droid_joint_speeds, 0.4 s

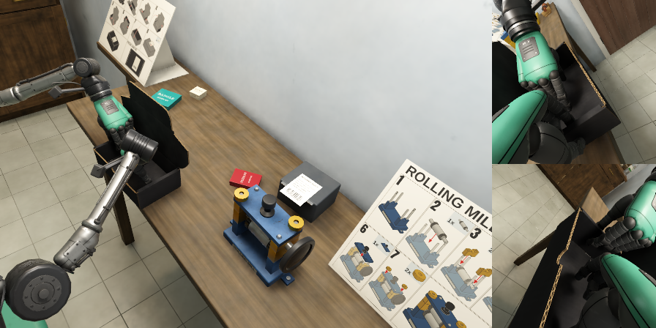R joints 67 16 -38 72 67 -81 -58, 628 -39 836, 21 -1 -98, 5 100 0, 51, tips 12 2 124, 13 93 126, 6 44 73, -10 41 65, -21 39 59. L joints 73 20 -40 67 78 -88 -54, 614 81 861, 1 -1 -100, -10 100 -1, 0, tips 15 -36 123, 16 -60 124, 7 -43 67, -10 -40 64, -21 -39 58. Torso joints 170. Base. Camera 377 -727 1559, 49 53 -69, 78 -62 7

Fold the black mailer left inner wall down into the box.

[0.00, 0.00, 0.00, -0.01, 0.00, 0.00, 0.00, 0.43, 0.000, 0.000, 0.000, 0.000, 0.000, 0.000, 0.000, 0.000, 0.000, 0.000, 0.000, 0.000, 0.000, 0.000, 0.000, -0.01, -0.01, 0.00, -0.02, -0.01, 0.02, -0.02, 0.92, -0.004, 0.022, 0.006, -0.002, -0.015, 0.006, -0.001, 0.000, 0.011, 0.000, 0.001, 0.009, -0.001, 0.001, 0.006, -0.001, 0.000, 0.000, 0.000]
